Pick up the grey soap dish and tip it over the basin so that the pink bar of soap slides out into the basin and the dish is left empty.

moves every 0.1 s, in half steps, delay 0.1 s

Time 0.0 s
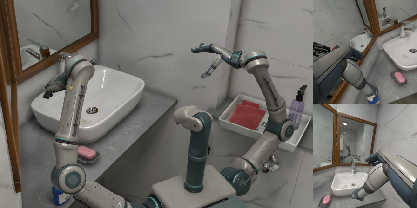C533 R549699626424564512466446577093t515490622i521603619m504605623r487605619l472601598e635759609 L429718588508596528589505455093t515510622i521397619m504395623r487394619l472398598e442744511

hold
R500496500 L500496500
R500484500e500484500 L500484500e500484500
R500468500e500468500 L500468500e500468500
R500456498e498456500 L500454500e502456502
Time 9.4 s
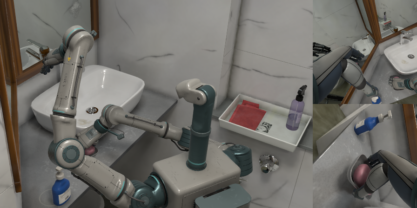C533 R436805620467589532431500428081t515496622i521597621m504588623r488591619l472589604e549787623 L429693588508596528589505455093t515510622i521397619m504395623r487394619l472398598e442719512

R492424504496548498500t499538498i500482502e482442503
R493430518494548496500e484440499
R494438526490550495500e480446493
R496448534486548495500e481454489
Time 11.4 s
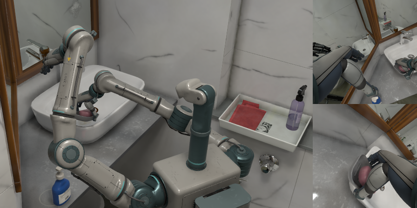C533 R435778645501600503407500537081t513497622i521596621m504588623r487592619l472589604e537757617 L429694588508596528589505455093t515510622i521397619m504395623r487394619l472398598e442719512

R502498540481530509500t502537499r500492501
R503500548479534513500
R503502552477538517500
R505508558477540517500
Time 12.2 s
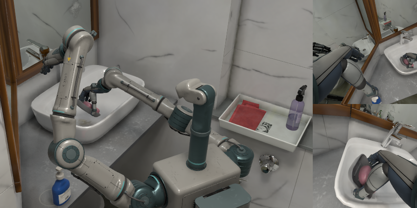C533 R434781666472594478439500579081t513497622i521596621m504588623r487591620l472589604e537758617 L429694588508596528589505455093t515510622i521397619m504395623r487394619l472398598e442719511

R506536562484536527500
R506540562486536529500
R506542562488536529500
R506540560490534529500
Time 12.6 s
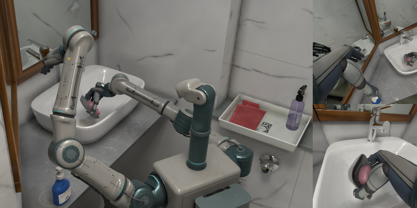C533 R435789681447582478462500593081t513497622i521596621m504588623r487591620l472589604e543765622 L429694588508596528589505455093t515510622i521397619m504395623r487394619l472398598e442719511

R507534556492532530500
R507524549494526528500
R508516541497522524500e510526505
R506510534497520520500
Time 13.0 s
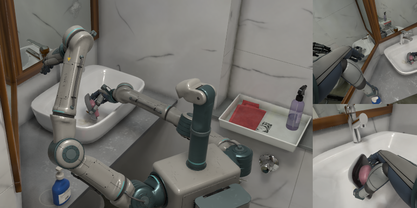C533 R435795693427568488483500599081t513497622i521596621m504588623r487591620l472589604e547771625 L429694588508596528589505455093t515510622i521397619m504395623r487394619l472398598e442719511

R502504528499518516500
R503498524499516516500t503538498i499485502r501493500
R503496522499514516500
R503490514499508518500
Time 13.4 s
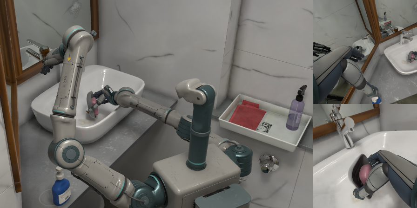C533 R436796699418557497496500600081t513497622i521596621m504588623r487591619l472589604e547774625 L429694588508596528589505455093t515510622i521397619m504395623r487394619l472398598e442719512

R502482504501502520500
R504474500501500522500
R504470498499500524500t502537499r500492501l500498501
R504474500499500522500
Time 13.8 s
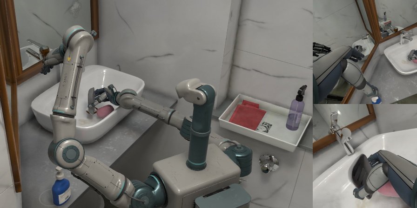C533 R436791700410543498498500600081t514497622i521596621m504588623r488591619l472589604e551776627 L429694588508596528589505455093t515510622i521397619m504395623r487394619l472398598e442719512

R502480500499500516500
R500488500499500510500r501493500l500502499
hold
hold
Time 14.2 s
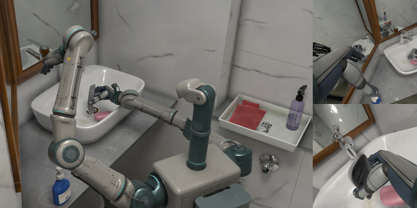C533 R436787700406534498498500600081t514497622i520596621m504588623r487591620l472589604e554778629 L429694588508596528589505455093t515510622i521397619m504395623r487394619l472398598e442719512

R500490492506496498500l500499500
R499480480514490495500
R500466466522480493500e527500514
R501456454529474492500l500503499
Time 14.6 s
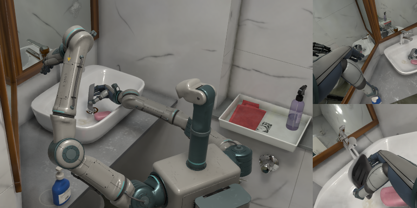C533 R436784697407536495492493599081t514497622i520596621m504588623r488591619l472588604e556778629 L429694588508596528589505455093t515510622i521397619m504395623r487394619l472398598e442719512

R499454444533470490500
R498454438537468490500
R500462432537468490500t501538498l500502499
R500470428537468490500
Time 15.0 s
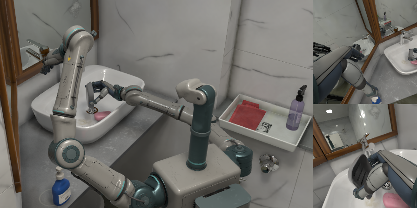C533 R436775685412546486470470590081t514497622i520596621m504588623r488591619l472591603e563774633 L429694588508596528589505455093t515510622i521397619m504395623r487394619l472398598e442719512

R500476426537466490500
R500480424539466490500i500485503r500492501l500509496e522484507
R501486422539468490500
R501490420537466490500
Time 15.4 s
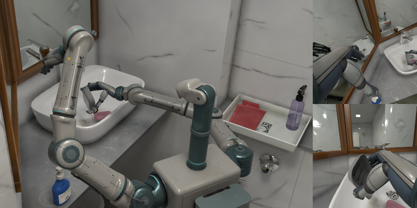C533 R436771668420557480447450568082t514497622i521598621m504588623r487591620l472597601e569769635 L429693588508596528589505455093t515510622i521397619m504395623r487394619l472398598e442719512

R500492424537466490500t501537499r500494500l500499500
R500496424537468490500
R501498422539466492500i500484503l500501499e498520498
R500502424539466492500t501538499r501493500l500504498e490518497
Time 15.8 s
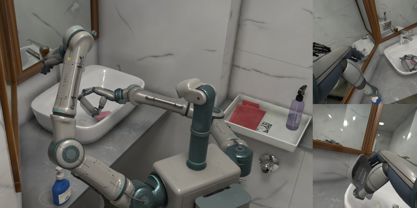C533 R437771651430569480430439537082t513496622i521598621m504588623r487591620l472598600e571770636 L429694588508596528589505455093t515510622i521397619m504395623r487394619l472398598e442719511

R498506426537466490500e484514495
R500510430537468490500
R500518434537468492500
R500522436537466492500t502538499l500499501
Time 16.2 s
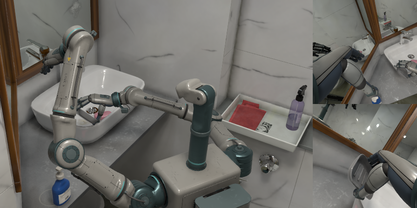C533 R437773636439578485421439500082t513496622i521598621m504588623r487591619l472603598e569773635 L429694588508596528589505455093t515510622i521397619m504395623r487394619l472398598e442719512

R499528444537466490500
R499534448537466490500
R499542452537466490500e473514488
R498548458537466490500l500499501
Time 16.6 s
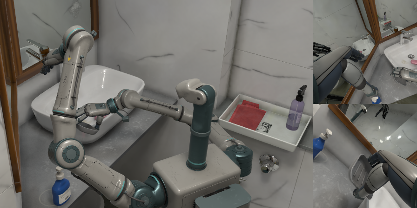C533 R437780624448585494422449463082t513496622i521598621m504588623r487591619l472601598e564773634 L429694588508596527589505455093t515510622i521397619m504395623r487394619l472398598e442719512

R498554466537466490500
R498560474535466490500
R499570488537466490500l500498501
R500578504537468490500e473516484
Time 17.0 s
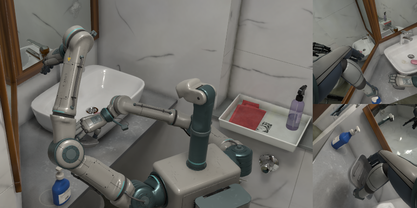C533 R437793617454589505433469433082t513496622i521598621m504588623r488591619l472600599e558776631 L429694588508596528589505455093t515510622i521397619m504395623r487394619l472398598e442719511

R501584524535472490500e473522482
R500588538533474492500t502538499i500485503r500492501l500502499
R500578542524480493500
R500562536516488495500
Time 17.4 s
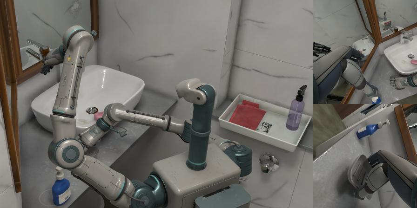C533 R437812624458589519448493415082t514496622i521598621m504588623r487591620l472600599e552780627 L429693588508596528589505455093t515510622i521397619m504395623r487394619l472398598e442719511

R500542528512494497500r500494500
R501524516506496496500l500499501
R502510508502498498500
R500502502
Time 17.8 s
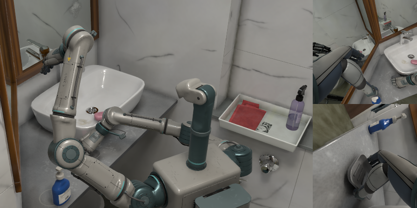C533 R437820629459588522452500412082t514496622i521598621m504588623r487591619l472600599e549781625 L429694588508596528589505455093t515510622i521397619m504395623r487394619l472398598e442719511

Rr500493501l500498501
hold
R500500500t501529500i500489502m500493499r500495500l500499500
Rt500510501i500496501m500498500r500498500l500501500
R502500498t500499500i500501500m500501500r500501500l500502499
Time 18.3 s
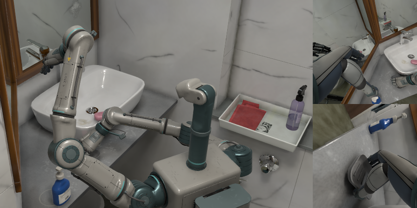C533 R437820629459588522452500412082t514496622i521598621m504588623r487591620l472598600e549781625 L429694588508596528589505455093t515510622i521397619m504395623r487394619l472398598e442719511

R504500498t500497500i500503499m500503500r500503500l500504498
R504500498t500495500i500504499m500505500r500504500l500505497
Rt500487495i500513493m500525495r500521495l501510493
R504498498t501484492i500513492m500521496r500519496l501507495
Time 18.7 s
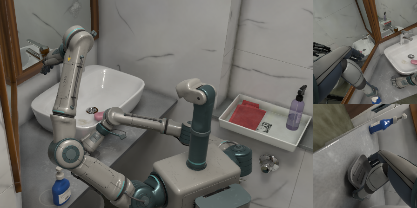C533 R438820629459588523452500412093t514491622i521603619m504594623r487596620l471603597e550782625 L429693588508596528589505455093t515510622i521397619m504395623r487394619l472398598e442719511

R506486496t500492495i500506496l500503498e508502504
R510470495t500499500i500499500m500503499r500503499
R515450491t501502502
R521432489
